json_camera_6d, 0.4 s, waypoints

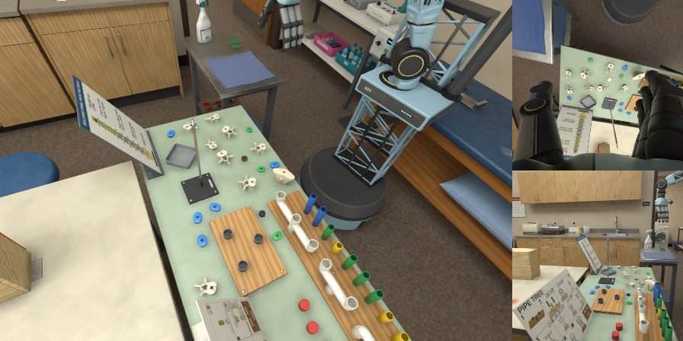R 78 -516 970, -9 62 78, 60 65 -46, 152, tips 0 -92 176, 30 90 178, 0 90 178, -30 90 178. Base. Camera 934, 8 -62 -78
{"arm": {"position": [0.078, -0.516, 0.970], "rotation": [0.792, -0.431, 0.433, 0.605, 0.652, -0.457], "gripper": 0.152, "thumb": [0.000, -0.092, 0.176], "index": [0.030, 0.090, 0.178], "middle": [0.000, 0.090, 0.178], "ring": [-0.030, 0.090, 0.178]}, "base": [0.000, 0.000, 0.000]}

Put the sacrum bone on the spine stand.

{"arm": {"position": [0.076, -0.513, 0.969], "rotation": [0.792, -0.434, 0.430, 0.605, 0.653, -0.456], "gripper": 0.152, "thumb": [0.000, -0.092, 0.176], "index": [0.030, 0.090, 0.178], "middle": [0.000, 0.090, 0.178], "ring": [-0.030, 0.090, 0.178]}, "base": [0.081, 0.004, 0.093]}
